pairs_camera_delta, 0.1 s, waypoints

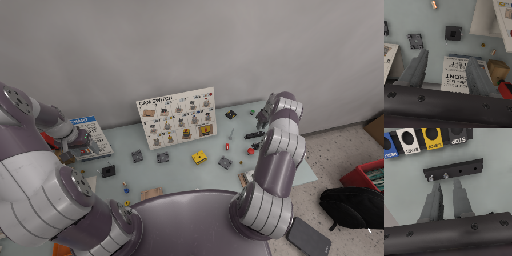R 402 -7 976, 0 56 83, -97 19 -13, 20. L -426 96 678, 0 56 83, -98 15 -10, 64. Base. Camera 891, 0 -57 -82

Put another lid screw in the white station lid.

R: position x=+4 y=+24 z=+25 rotation rx=-0.1 ry=+0.3 rz=+0.5 | L: rotation rx=+0.0 ry=+0.0 rz=+0.0 | base forward=+0 left=+0 turn_left=+0.0
